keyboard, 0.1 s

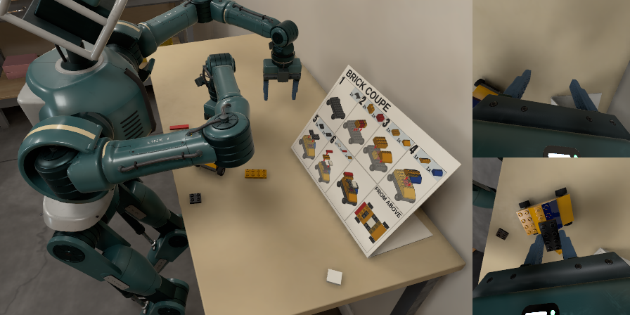R -40 685 832, 1 100 0, 52 -1 85, 31. L 133 689 1018, 1 100 1, 100 -1 2, 78. Base. Camera 1661, -1 69 73, 100 1 0

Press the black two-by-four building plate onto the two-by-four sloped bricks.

R> a6 f4 w3 q1 x8
